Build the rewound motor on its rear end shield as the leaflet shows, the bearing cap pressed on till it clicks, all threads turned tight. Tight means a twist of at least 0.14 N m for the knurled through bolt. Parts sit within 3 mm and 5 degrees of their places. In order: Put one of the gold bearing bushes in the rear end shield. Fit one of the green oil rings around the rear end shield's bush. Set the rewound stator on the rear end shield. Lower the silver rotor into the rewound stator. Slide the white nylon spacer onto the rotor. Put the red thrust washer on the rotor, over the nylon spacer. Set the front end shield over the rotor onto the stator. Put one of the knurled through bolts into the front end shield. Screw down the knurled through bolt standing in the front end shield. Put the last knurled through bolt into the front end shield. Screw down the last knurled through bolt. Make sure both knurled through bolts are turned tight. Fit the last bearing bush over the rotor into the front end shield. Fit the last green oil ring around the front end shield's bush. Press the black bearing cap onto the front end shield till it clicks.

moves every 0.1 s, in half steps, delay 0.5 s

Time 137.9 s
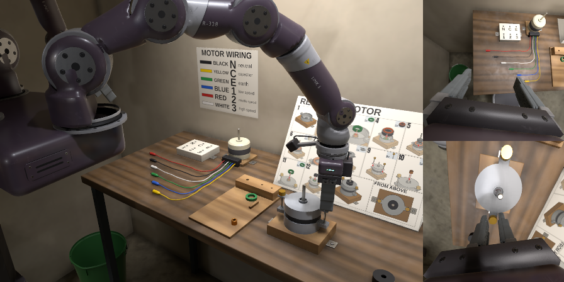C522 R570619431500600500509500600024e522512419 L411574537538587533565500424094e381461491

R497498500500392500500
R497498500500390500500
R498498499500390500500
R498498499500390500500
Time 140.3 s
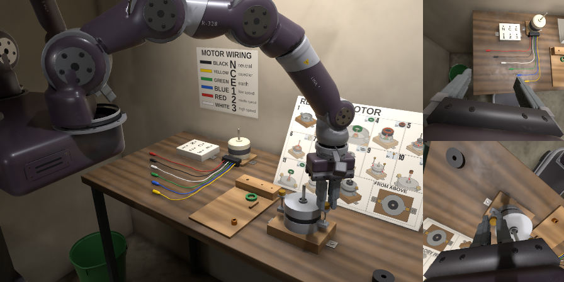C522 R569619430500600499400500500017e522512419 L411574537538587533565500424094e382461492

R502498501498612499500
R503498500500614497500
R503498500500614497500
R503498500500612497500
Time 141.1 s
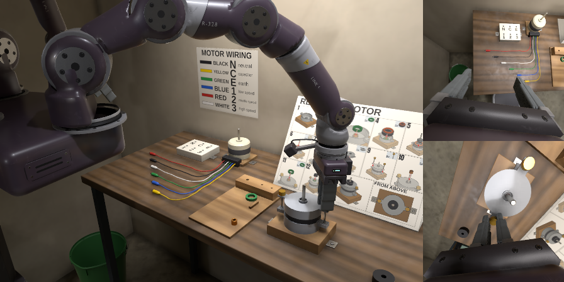C522 R569619431499600499510501600017e522512420 L411574538538587533565500424094e381461492

R501498498498614499500
R500498497498612499500
R500498497498612499500
R500498497498612499500
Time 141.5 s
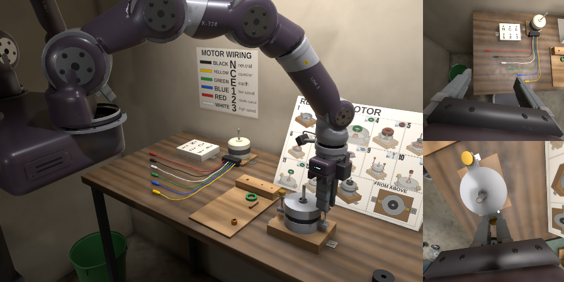C522 R569619431500600500586500551017e522512420 L411574538538587533565500424094e381461492

R500498497498612499500
R498498499498604499500
R498498499498566499500
hold
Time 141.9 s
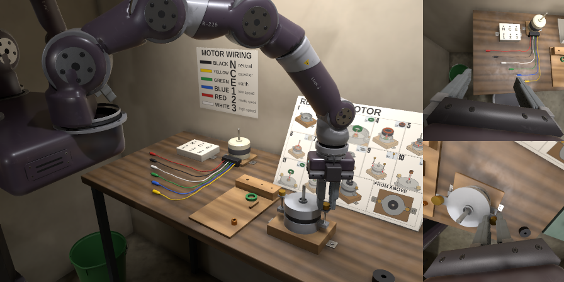C522 R569619431500600500596500471017e522512420 L411574538538587533565500424094e381461491

hold
hold
R498498499500454500510
R498498499500408500507
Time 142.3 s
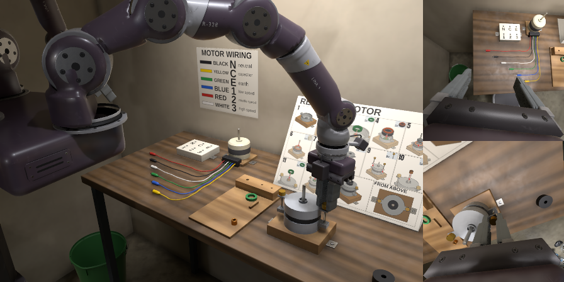C522 R570619431500600500554500416017e522512419 L411574537538587533565500424094e381461491

R497498497501388498500
R496496499501388498500
R497496500500388500500
R497496500500388500500
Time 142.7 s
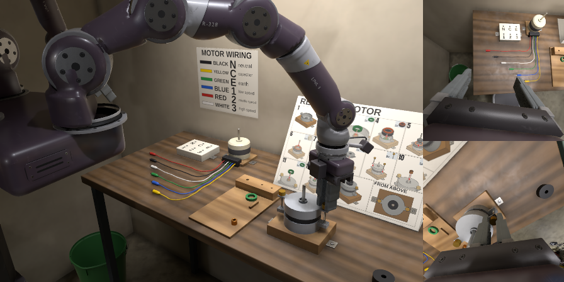C522 R570619431500600500548500412017e522512419 L411574537538587533565500424094e381461491

R498498499502388501500
R498498499502388501500
R498498499500386500500
R497496500500388500500
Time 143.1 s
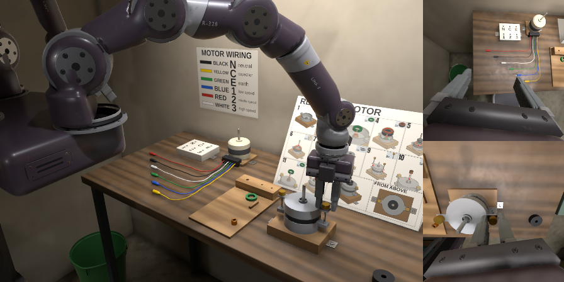C522 R570619431501600500596499474024e522512420 L411574537538587533565500424094e381461491

R497496500502388501500
R497498500502388501500
R497498497500388500500
R498498499500386500500
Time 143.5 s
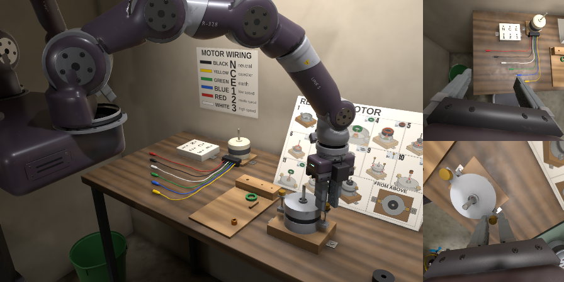C522 R570619431500600500584500554024e522512419 L411574537538587533565500424094e381461491

R497498500500388500500
R497498500502388501500
R497498500502388501500
R498498499501388498500
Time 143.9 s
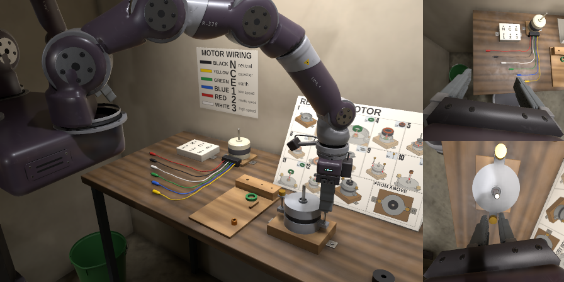C522 R570619431500600500527500596024e522512419 L411574537538587533565500424094e381461491

R498498499501388498500
R497496497500386500500
R497496500500388500500
R497498500500388500500
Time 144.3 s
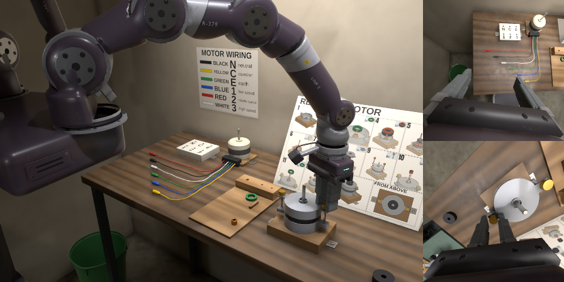C522 R570619431500600500447500585024e522512420 L411574537538587533565500424094e381461491

R497498500502388501500
R498498499502388501500
R498498499501388498500
R498498499501388498500
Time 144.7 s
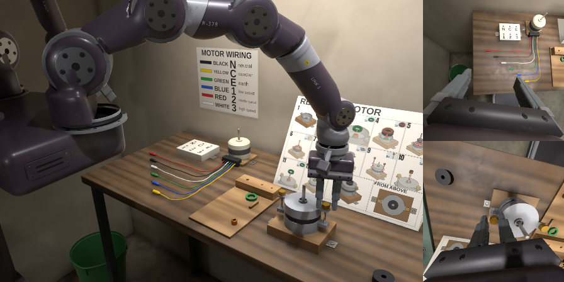C522 R570619431500600500401500517024e522512419 L411574537538587533565500424094e381461491

R497496500500388500500
R497496500500402500487
R497498500500480500500
R497498500500564500500
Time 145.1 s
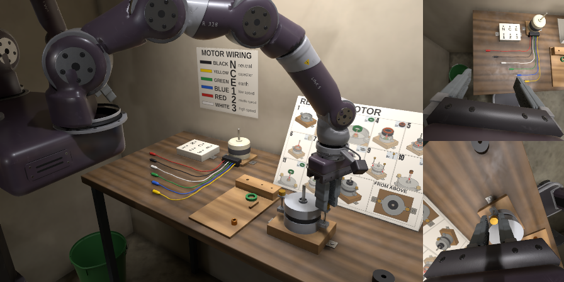C522 R570619431500600500421500439024e522512419 L411574537538587533565500424094e381461491

R497498500500604500500
R497498500500612500500
R497498500498612499500
R499498502498614499500
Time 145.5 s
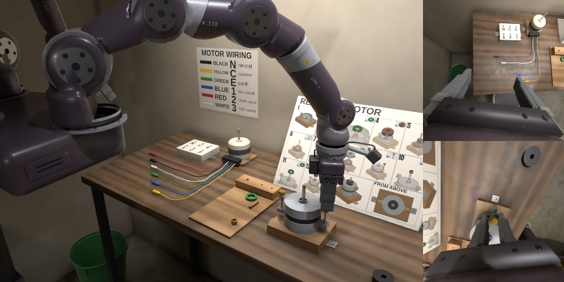C522 R570619431500600499488499401017e522512420 L411574537538587533565500424094e381461491

R499498502500614500500
R499498502500612500500
R499498502498612499500
R499498502498612499500
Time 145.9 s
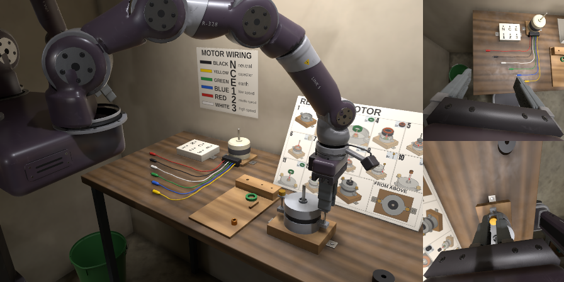C522 R570619430500600500426500433017e522512419 L411574537538587533565500424094e381461492

R500498503501612498500
R502498501501614498500
R502498501501614498500
R502500501498612499500
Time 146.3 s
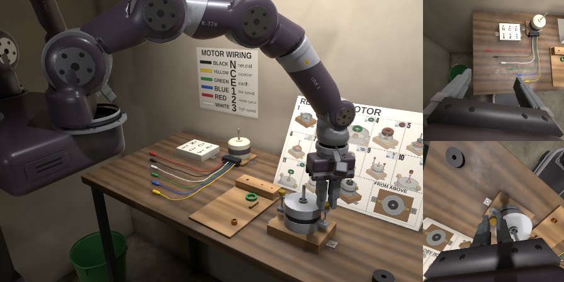C522 R569619430500600500400500510017e522512420 L411574537538587533565500424094e381461492

R502500501498612499500
R502500501500612497500
R502498501500612497500
R501500498501612498500
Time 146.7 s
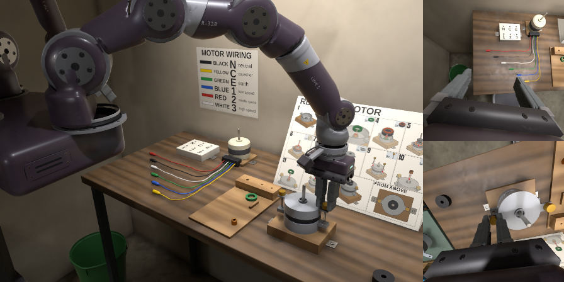C522 R569619430500600500441500580017e522512419 L411574537538587533565500424094e381461492

R501500498501614498500
R501500498498614499500
R501500498498612499500
R501500498498612499500
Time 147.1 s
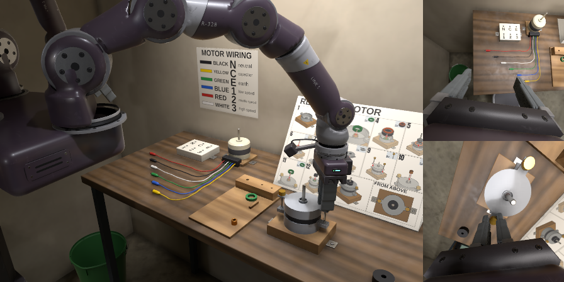C522 R569619431500600499509501600017e522512420 L411574537538587533565500424094e381461492

R501500498498612499500
R501500498498614499500
R500500497498614499500
R498500499498612499500
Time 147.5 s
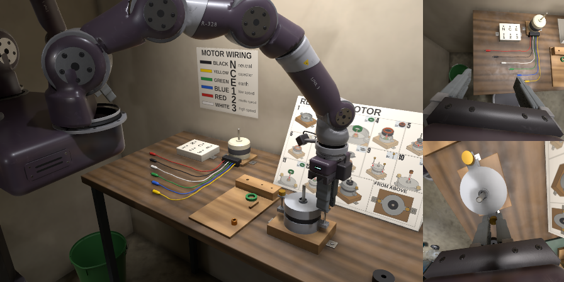C522 R569619431500600500580500560017e522512419 L411574538538587533565500424094e381461492

R498500499498612499500
R498500499498604499500
R498500499498566499500
hold
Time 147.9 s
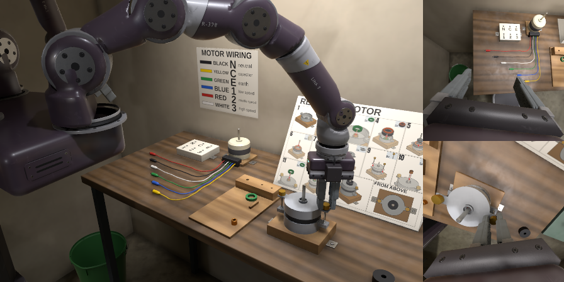C522 R569619431499600500598501481017e522512419 L411574538538587533565500424094e381461492

R498498499500504500500
hold
hold
R498498499500454500510
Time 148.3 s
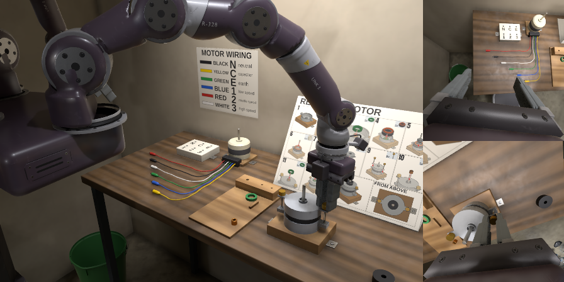C522 R570619431500600500549500413017e522512419 L411574537538587533565500424094e381461492

R498498499501408498507
R498498499501388498500
R497498500500386500500
R497498500500388500500
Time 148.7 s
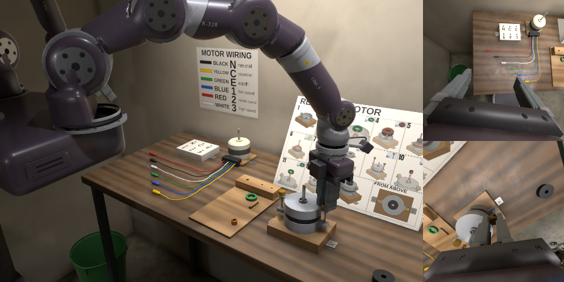C522 R570619431500600500545500410017e522512419 L411574537538587533565500424094e381461492

R497498500502388501500
R498496499502388501500
R498496499502388501500
R498498499500388500500
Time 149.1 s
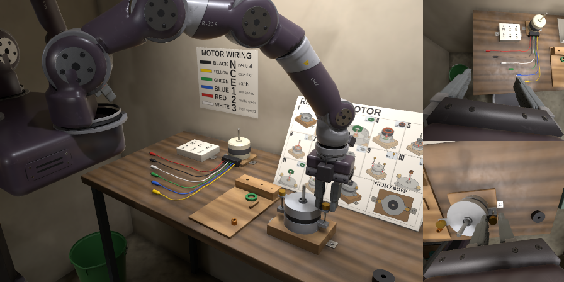C522 R570619431500600500594500465024e522512420 L411574537538587533565500424094e381461491

R496498499501388498500
R496498499502388501500
R498498499502388501500
R500498500500388500500
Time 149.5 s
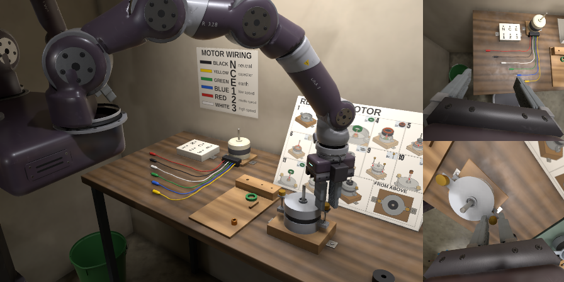C522 R570619431500600500589500545024e522512419 L411574537538587533565500424094e381461491

R497498500501386498500
R497498500500386500500
R496496499500388500500
R497496500500388500500
